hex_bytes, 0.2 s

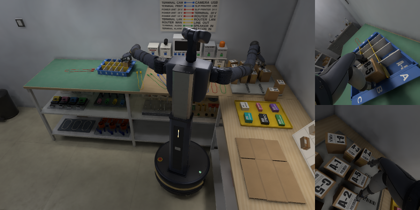R 873 928 1695, -17 98 2, 98 17 -13, 96, tips 16 -13 123, 24 106 124, 6 106 125, -10 40 66, -21 39 59. L -354 996 1985, -16 99 2, 96 16 -22, 60, tips 15 -9 124, 23 -85 125, 6 -84 125, -10 -41 58, -22 -41 51. Base. Camera 1091, -2 62 78, 100 3 0

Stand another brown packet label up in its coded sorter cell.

80080080080080080000080080080080080080080080080080080080080080080080080080080080080059F80080080080080080080080080080180583080080681A800800800
